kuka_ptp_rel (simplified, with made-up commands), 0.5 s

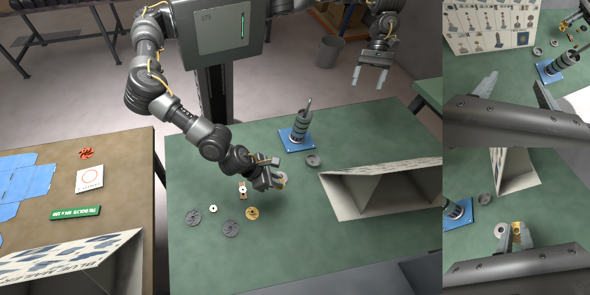R joints 93 13 -120 68 -16 23 -94, 679 13 111, 17 69 -70, 97 -23 1, 16. L joints 120 96 -113 120 -54 8 -96, 459 464 215, 58 -41 -71, -57 -82 0, 76. Torso joints 674. Base. Camera 961 -241 790, -57 13 -81, 29 95 -5

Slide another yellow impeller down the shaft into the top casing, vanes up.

R: PTP_REL {A1 7.72, A2 -3.43, A3 2.84, A4 8.04, A5 -3.17, A6 3.87, A7 0.17}
R: GRIP(0.4)
